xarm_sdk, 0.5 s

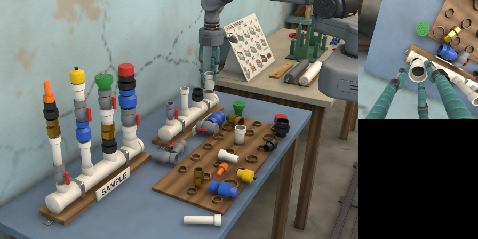R 672 -225 928, -1 1 -100, -93 35 1, 48. Base. Camera -55 1245 1504, 46 -78 -43, -86 -51 0
arm.set_servo_cartesian([671.6, -225.5, 928.1, 179.5, 0.4, -110.8])
arm.set_gripper_position(320)
base.move(0.0, 0.0, 0.0)

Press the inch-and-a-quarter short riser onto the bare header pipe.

arm.set_servo_cartesian([674.8, -228.7, 916.2, 179.9, 0.1, -109.7])
arm.set_gripper_position(262)
base.move(0.0, 0.1, 0.0)
